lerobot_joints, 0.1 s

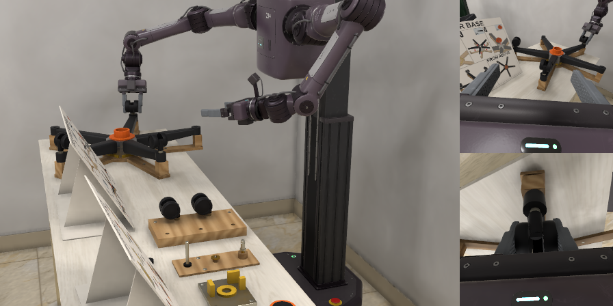R joints 75 63 -94 48 -70 27 6, 508 -509 107, 11 34 -93, -95 31 0, 50. L joints 6 109 -68 129 42 31 -115, 379 241 279, 61 -78 -15, -79 -61 -2, 110. Torso joints 751. Base. Camera 911 1976 735, -30 -90 -31, -95 31 0
{"right_j1.pos": 75.3, "right_j2.pos": 62.5, "right_j3.pos": -94.0, "right_j4.pos": 48.4, "right_j5.pos": -70.2, "right_j6.pos": 27.2, "right_j7.pos": 5.9, "right_grip.pos": 45, "left_j1.pos": 6.4, "left_j2.pos": 109.3, "left_j3.pos": -68.2, "left_j4.pos": 129.3, "left_j5.pos": 41.7, "left_j6.pos": 31.1, "left_j7.pos": -115.4, "left_grip.pos": 100, "t1.pos": 751.0, "forward.pos": 0.0, "left.pos": 0.0, "turn_left.pos": 0.0}

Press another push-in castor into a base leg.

{"right_j1.pos": 74.7, "right_j2.pos": 61.7, "right_j3.pos": -94.3, "right_j4.pos": 47.1, "right_j5.pos": -69.7, "right_j6.pos": 27.7, "right_j7.pos": 5.5, "right_grip.pos": 34, "left_j1.pos": 6.5, "left_j2.pos": 109.2, "left_j3.pos": -68.0, "left_j4.pos": 129.3, "left_j5.pos": 41.5, "left_j6.pos": 31.0, "left_j7.pos": -115.4, "left_grip.pos": 100, "t1.pos": 751.0, "forward.pos": 0.1, "left.pos": 0.2, "turn_left.pos": 0.0}
